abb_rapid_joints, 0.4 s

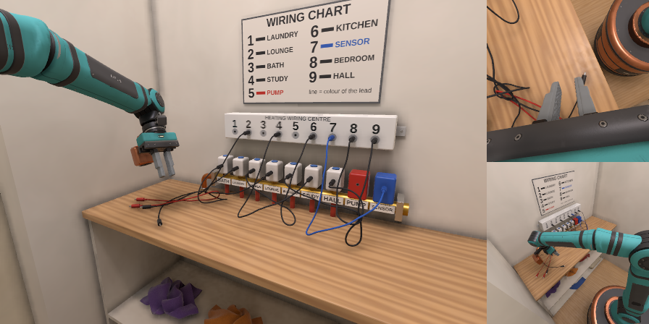R joints -14 9 98 -21 94 -57, 667 71 147, -23 -43 -87, -95 31 10, 22. Camera 80 -456 366, 88 41 -25, 42 -91 -2
MoveAbsJ [-14.2,8.9,97.8,-21.0,93.5,-56.9], vmax, fine, tool0;
g_MoveTo 22.3;

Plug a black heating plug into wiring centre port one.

MoveAbsJ [-15.1,10.3,103.7,-14.9,89.9,-29.5], vmax, fine, tool0;
